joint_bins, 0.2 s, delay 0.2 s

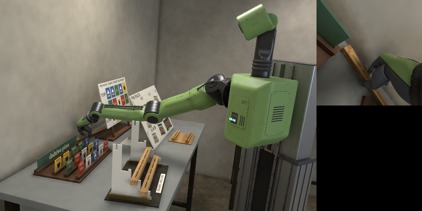R joints 38 50 39 -57 16, 456 -755 20, -33 -35 -88, 65 -76 6, 5, tips 21 29 126, 20 64 126, 6 34 76, -9 33 68. Torso joints 628. Base. Camera 837 669 552, -48 -84 -23, -87 48 7

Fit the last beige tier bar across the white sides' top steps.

131 124 130 125 134 0 128 128 128 128 128 128 128 128 128 128 128 128 128 128 128 128
